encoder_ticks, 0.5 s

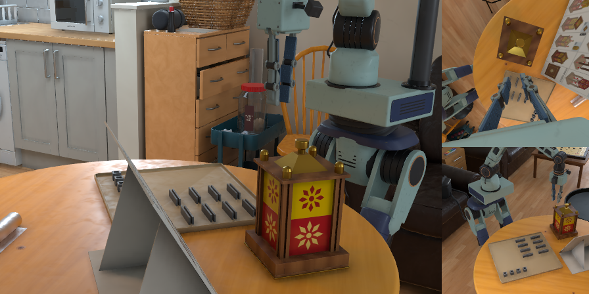R joints -23 24 -4 91 1 64 -79, 510 180 311, 1 0 -100, 99 14 1, 28. Torso joints 382. Base. Camera 1332 952 535, -63 -72 -29, -76 65 2
1781,2326,2008,3084,2063,2778,1154,28,382,0,0,2048

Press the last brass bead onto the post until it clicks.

1777,2264,2009,3149,2055,2780,1160,70,382,0,0,2048
